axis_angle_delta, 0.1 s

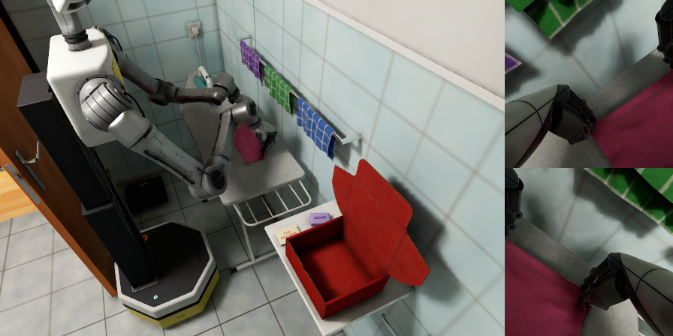R 610 -75 69, -12 1 -99, 99 0 -12, 0, tips 19 50 132, 26 61 136, 6 53 133, -11 53 131. L 612 138 70, -12 0 -99, -99 1 12, 0, tips 18 -48 132, 25 -61 135, 6 -60 134, -11 -57 131. Base. Camera 183 -1079 999, 24 67 -70, 92 -39 -6

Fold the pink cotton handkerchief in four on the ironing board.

right position: 1.3 0.0 -1.0; rotation: 0.12 0.99 -0.02 1.0; thumb: 0.1 1.5 -0.7; index: -0.3 -1.5 -0.6; middle: 0.0 0.0 -0.1; ring: 0.0 0.0 0.0
left position: 1.4 0.0 -1.2; rotation: 0.19 0.98 -0.01 1.0; thumb: 0.1 -1.4 -0.6; index: -0.2 1.1 -0.4; middle: 0.0 0.3 -0.1; ring: 0.0 0.0 0.0
base: 0.0 0.0 0.0
